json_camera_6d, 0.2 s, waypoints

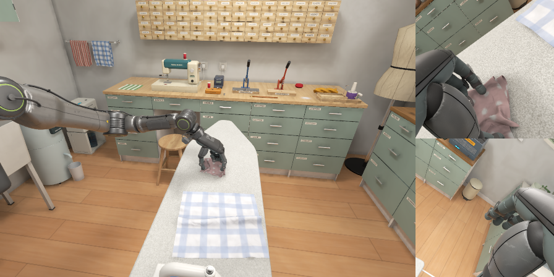R 52 -186 135, -1 88 48, 99 8 -11, 114, tips 18 -13 147, 25 124 148, 5 125 149, -15 125 145, -33 123 122. L 23 129 951, 0 88 48, -100 -5 9, 45, tips 18 -12 148, 19 -97 149, 8 -52 88, -12 -48 79, -26 -46 71. Camera 1469, 1 -88 -48
{"right": {"position": [0.052, -0.186, 0.135], "rotation": [0.136, -0.475, 0.869, 0.991, 0.076, -0.113], "gripper": 0.114, "thumb": [0.018, -0.013, 0.147], "index": [0.025, 0.124, 0.148], "middle": [0.005, 0.125, 0.149], "ring": [-0.015, 0.125, 0.145], "little": [-0.033, 0.123, 0.122]}, "left": {"position": [0.023, 0.129, 0.951], "rotation": [-0.099, 0.475, -0.875, -0.995, -0.046, 0.088], "gripper": 0.045, "thumb": [0.018, -0.012, 0.148], "index": [0.019, -0.097, 0.149], "middle": [0.008, -0.052, 0.088], "ring": [-0.012, -0.048, 0.079], "little": [-0.026, -0.046, 0.071]}}

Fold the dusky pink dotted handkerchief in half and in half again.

{"right": {"position": [0.053, -0.186, 0.136], "rotation": [0.136, -0.474, 0.870, 0.991, 0.077, -0.113], "gripper": 0.114, "thumb": [0.018, -0.013, 0.147], "index": [0.025, 0.124, 0.148], "middle": [0.005, 0.125, 0.149], "ring": [-0.015, 0.125, 0.145], "little": [-0.033, 0.123, 0.122]}, "left": {"position": [0.026, 0.131, 0.952], "rotation": [-0.095, 0.478, -0.873, -0.995, -0.047, 0.082], "gripper": 0.044, "thumb": [0.018, -0.015, 0.148], "index": [0.019, -0.099, 0.149], "middle": [0.008, -0.052, 0.088], "ring": [-0.012, -0.048, 0.078], "little": [-0.025, -0.046, 0.071]}}
